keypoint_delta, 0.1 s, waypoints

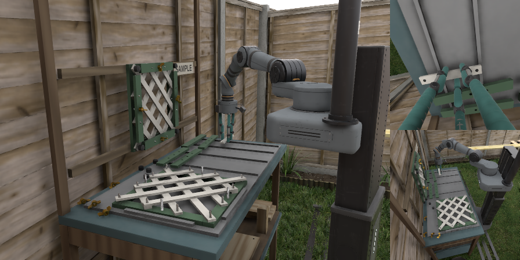R 163 428 1679, 0 100 1, 11 1 -99, 35. Base. Camera 476, 0 22 98, 100 1 0

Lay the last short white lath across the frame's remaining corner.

R499464493504500463496500533 B499500500
